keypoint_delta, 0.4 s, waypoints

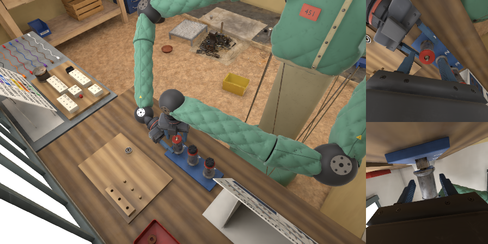R -66 818 506, 71 26 -65, 68 0 74, 61. L -63 750 502, 0 100 0, 98 0 -19, 60. Base. Camera 888, -4 79 61, 100 5 0

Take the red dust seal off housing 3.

R503500497500499501500499501 L500503500499499501499499501 B500500500
